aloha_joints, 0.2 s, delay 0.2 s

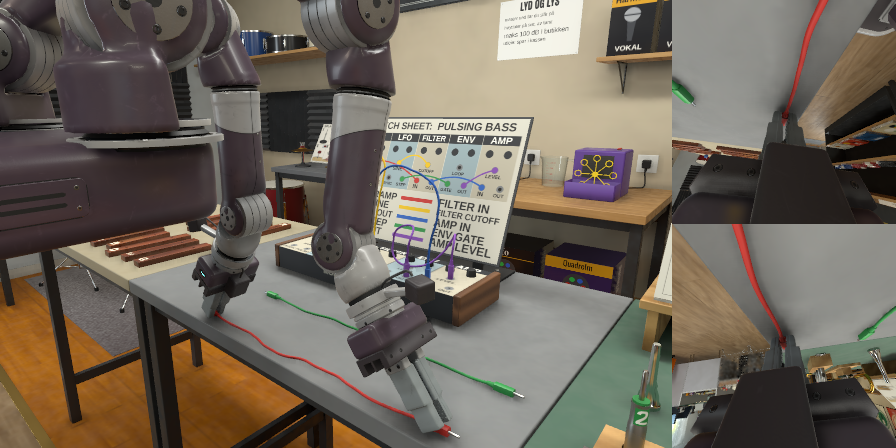R joints 10 40 74 76 -112 40 15, 274 -364 19, -1 -61 -79, 100 -1 -1, 9. L joints -45 48 57 74 -43 33 -2, 276 91 19, 0 54 -84, -100 1 1, 9. Torso joints 823. Base. Camera -130 -599 363, 71 67 -25, 68 -73 -2
[-0.788, 0.838, 0.989, 1.288, -0.754, 0.584, -0.040, 0.09, 0.178, 0.700, 1.300, 1.320, -1.947, 0.704, 0.262, 0.09, 0.823, 0.000, 0.000, 0.000]

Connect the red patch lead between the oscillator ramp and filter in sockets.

[-0.552, 0.450, 1.056, 1.548, -0.786, 0.367, -0.042, 0.00, 0.201, 0.416, 1.115, 1.639, -1.722, 0.411, 0.140, 0.00, 0.823, 0.000, 0.000, 0.000]
